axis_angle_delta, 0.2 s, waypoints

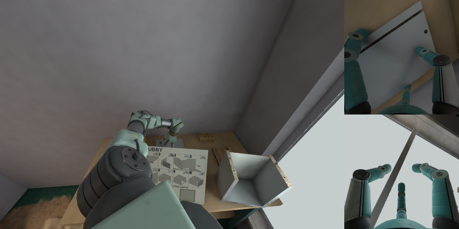R 399 -300 894, 50 -43 -75, 61 79 -5, 50, tips 0 -33 147, 29 17 147, -28 16 147. L 349 583 819, -29 16 -94, -82 47 33, 124, tips 0 42 151, 80 -25 142, -81 -26 142. Base. Head 57 36. Camera 73 75 1547, 44 68 -59, 84 -55 0

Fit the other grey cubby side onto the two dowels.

right position: 0.0 0.0 0.0; gripper: 5.0; thumb: 0.0 0.0 0.1; index: 0.1 0.0 0.0; middle: 0.0 0.1 0.0
left position: 0.0 0.0 0.0; rotation: -0.31 -0.95 -0.05 1.4; gripper: 13.0; thumb: 0.0 3.4 -0.4; index: -1.8 -0.9 0.5; middle: 1.9 -0.9 0.6
base: 0.0 0.0 0.0
head: -1.1 0.0
